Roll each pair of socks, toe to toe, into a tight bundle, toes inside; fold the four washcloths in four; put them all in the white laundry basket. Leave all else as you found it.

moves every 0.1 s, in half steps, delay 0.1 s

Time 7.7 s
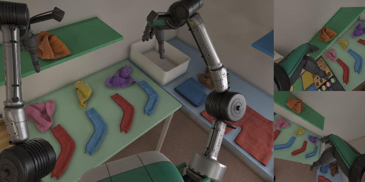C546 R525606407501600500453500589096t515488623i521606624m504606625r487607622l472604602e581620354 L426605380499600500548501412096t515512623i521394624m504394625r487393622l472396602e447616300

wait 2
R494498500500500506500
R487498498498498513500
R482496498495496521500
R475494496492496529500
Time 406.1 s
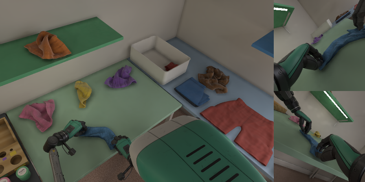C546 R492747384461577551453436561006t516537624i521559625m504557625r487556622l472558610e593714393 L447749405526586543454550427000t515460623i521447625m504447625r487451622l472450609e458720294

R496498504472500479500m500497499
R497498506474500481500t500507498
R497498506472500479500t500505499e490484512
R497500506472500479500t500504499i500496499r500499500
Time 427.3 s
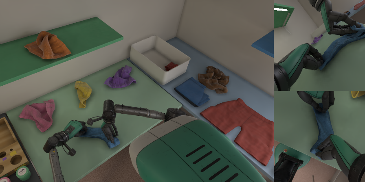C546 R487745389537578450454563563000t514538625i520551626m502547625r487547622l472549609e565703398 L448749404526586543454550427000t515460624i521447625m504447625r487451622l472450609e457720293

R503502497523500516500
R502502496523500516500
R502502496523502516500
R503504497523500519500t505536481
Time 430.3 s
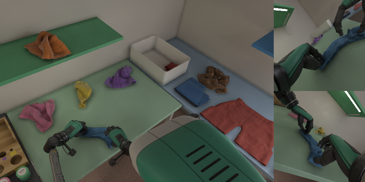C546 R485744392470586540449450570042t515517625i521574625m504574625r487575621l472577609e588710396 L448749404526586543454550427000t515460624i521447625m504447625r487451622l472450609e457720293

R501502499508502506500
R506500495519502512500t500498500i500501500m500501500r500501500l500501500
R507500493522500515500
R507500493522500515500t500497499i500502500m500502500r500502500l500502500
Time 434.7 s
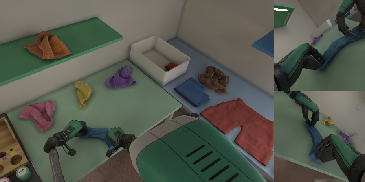C546 R487747389490599513442484580013t515533625i521561625m504561625r487562622l473564609e586709397 L448749404526586543454550427000t515460624i521447625m504447625r487451622l472450609e457720293

R496502507474500481500r500501500l500501500e478486509
R494502505475500482500
R497502503485500490500
Ri500501500
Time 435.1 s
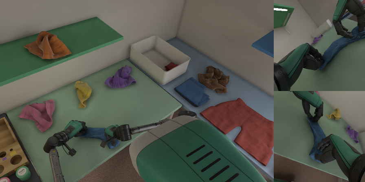C546 R486748390504600495441506581017t515529624i521561625m504562625r487563622l473565609e581707398 L448749404526586543454550427000t515460624i521447625m504447625r487451622l472450609e457720293

R500500500t501500500m500501500
R500500500500500500500t501501500
Rt501504499i500499500m500499500r500496500l500496500
R500500500499500499500t500508498i500497499r500494500l500494500
R499500501490500493500t501511497i500496499m500498499r500495500
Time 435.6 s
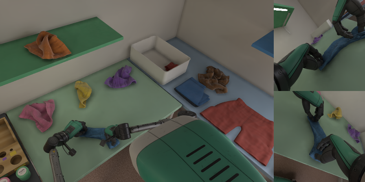C546 R487748390505600494441508581015t516531624i521561625m504562625r487561622l472563609e581707399 L448749404526586543454550427000t515460624i521447625m504447625r487451622l472450609e457720293

R497498506481500485500t500508498l500498500
R497498506477500484500t500502500i500499500r500501500l500501500
R497496506477500484500t499495502i500503501m500502501r500505500l500505500
R497496503477500484500t499491502i500505501m500504501r500507500l500507500
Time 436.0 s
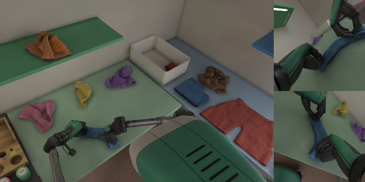C546 R487748390515597481443524578006t516538622i521559624m504560624r487558622l472560609e578706399 L448749404526586543454550427000t515460624i521447625m504447625r487451622l472450609e457720293

R497496503478500485500t499491501i500506501m500505501r500507500l500507500
R501498499486500491500t500493501i500507501m500506501r500505500l500505500
R504498496 L501502499
R507498490501500501500t500495500i500508500m500507500r500504500l500504500 L504500496
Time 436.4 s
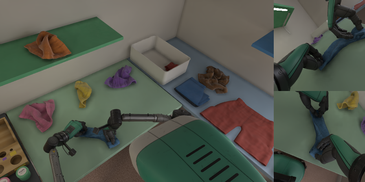C546 R487747390523592469446539574022t515529624i521565625m504566625r487566622l472568609e573706399 L448749404526586543454550427000t515460624i521447625m504447625r487451622l472450609e457720293

R507498490504500502500t500498500i500506500m500505500r500502500l500502500 L503500494
R507500490t500495500i500508500m500507500r500505500l500505500 L503502494
R507500490501500501500i500506500 L503500494
R507500490501500501500t500494500i500508500m500507500r500505500l500505500 L504500496
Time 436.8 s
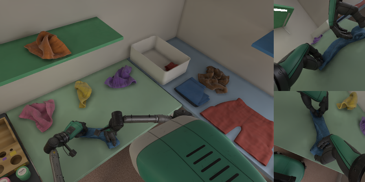C546 R488746388522593470445537575033t515524624i521573625m504573625r487570622l472572609e574706399 L448749403526586543454550427000t515460623i521447625m504447625r487451622l472450609e458721292

R507500490501500501500t500496500 L504500496
R507500490501500501500t500495500i500507500m500506500r500505500l500505500
R506500489504500502500t500496500m500505500r500504500l500505500 L503502494
R510504485514500509500t500496500i500505500m500505500r500504500 L504502493
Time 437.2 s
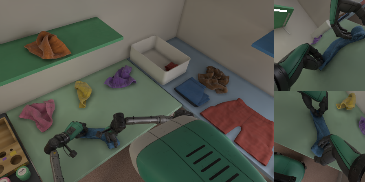C546 R490746386520594472445535576046t515519624i521580625m504580625r487576622l472577609e576706399 L449749402526586543454550427000t515460624i521447625m504447625r487451622l472450609e458722291

R515508481522500515500t500495500i500505500m500504500r500504500l500504500 L507500490
R516510477526500519500e534504498 L509500489
R516512477526500519500t500495500i500504500m500504501r500504500l500504500 L509500489
R516512477526500519500m500502501 L507500490
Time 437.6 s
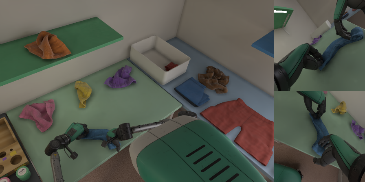C546 R492747383509599488442515580056t514514624i521585625m504584625r487580622l472582609e581707398 L451749400526586543454550427000t515460623i521447625m504447625r487451622l472450609e458723288

R516512477528500518500i500501500 L507500490
R513512479526500519500i500499500m500499500 L507502490
R510512485525500518500i500498500m500498500 L506500492
R510512488525500518500i500497500m500497500 L504500493
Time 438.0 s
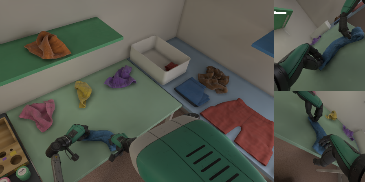C546 R494749380495600508441490580060t514511624i521586625m504586625r487583622l472585609e587710397 L452749398526586543454550427000t515460623i521447625m504447625r487451622l472450609e458724286

R509512489525500518500i500497500m500497500 L504500493
R508514488525500518500i500497500m500497500 L506500492
R508512488525500518500m500497500e509510492 L506502492
R509512486525500518500i500498500m500497500e506510492 L506500492
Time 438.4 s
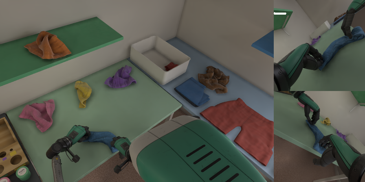C546 R496751378482595526444468576058t514511624i521584625m504584625r487583622l472585609e590712394 L453749396526587543454550427000t515460624i521447625m504447625r487451622l472450609e459725284

R509514489525500518500m500497500 L504500493
R507514490525500518500i500498501 L504500493
R506514492526500519500m499497500 L506500492
R506514492528500521500 L506500492
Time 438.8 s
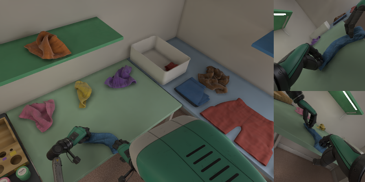C546 R497753376469585543450447569057t514511624i521583626m504583625r487583622l472585609e591715392 L454749395526587543454550427000t515460624i521447625m504447625r487451622l472450609e459726282

R507514490528500521500i500498500 L506502492
R506514492528500521500e491516487 L506500492
R506514492525500518500e486514488 L506500492
R503508494517500512500m501498499
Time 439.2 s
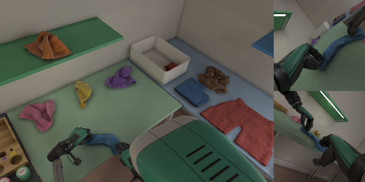C546 R498755375457569559460427556056t514511624i521582626m503582626r487583622l472585609e591718389 L456749393526587543454550427000t515461624i521447625m504447625r487451622l472450609e459726280

Ri500498499
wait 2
Ri500499500
Rm500499500
Rt501502500i500497500m500497500r500498500l500499500
R499500501503500500500t501505500m500499500r500494500l500494500
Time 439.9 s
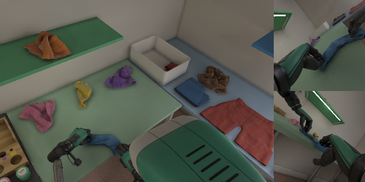C546 R498755375455564562462423552056t514511624i521582625m504582625r487583622l472585609e590720388 L456749393526587543454550427000t515460624i521447625m504447625r487451622l472450609e459727279

R499500501506500503500t500502500i500498500r500498500l500499500
R499500501507500504500t500503500i500498500r500495500l500496500
R499498501507500504500t501513499i500493500m500496500r500496500l500496500
R497498503507500504500t500504500i500495500l500497500
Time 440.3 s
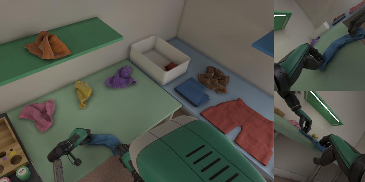C546 R498755375453561564464421549051t515515624i521580625m504581625r487579622l472580610e589720387 L456749393526587543454550427000t515460624i521447625m504447625r487451622l472450609e459727279

R498498504507500504500t500504500i500495500m500496500r500495500l500496500
R498498504507500504500i500496500m500496500
R498498504504500504500t500503500i500495500m500496500r500495500l500496500
R500498503503500503500i500496500m500496500l500497500
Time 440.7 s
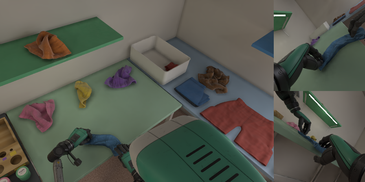C546 R497754376451556567467417545039t515521624i521575625m504576625r487574622l472575610e589720387 L456749393526587543454550427000t515460624i521447625m504447625r487451622l472450609e459727279

R500496503504500502500t500504500i500495500m500496500r500495500l501496500
R499496501i500495500m500496500l501496500
R497496503501500501500t499503500i500495500m500496500r500495499l500495500
R499496501t499504500i500495500m500496500
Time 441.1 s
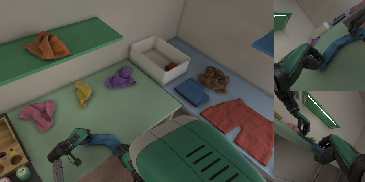C546 R497753376451554568468416543031t515525624i521570625m504571625r487569622l473571610e589720387 L456749393526587543454550427000t515460624i521447625m504447625r487451622l472450609e459727279

R500496503501500501500t500504500i500495500m500496500r500495500l500496500
R499496501t500504500i500495500m500496500
R499496501501500501500m500496500
R499498501501500501500i500498499m500501500r501497500l500498500e506504495
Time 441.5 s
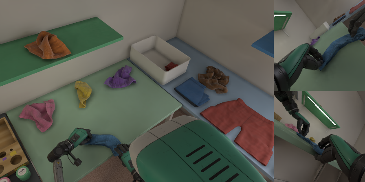C546 R497752377450553569469415542022t515529624i521565626m504567625r487565622l473566610e588720387 L456749393526587543454550427000t515460624i521447625m504447625r487451622l472450609e459727279

Rt501509498i500494499m500498500r501496499l500496500
Rt500499500i500499500m500500501r500499499l500499500
Rt500504499i500496499m500498500r500497500l500497500
R500500500t501509497i499493498m500496499r500496500l500497500
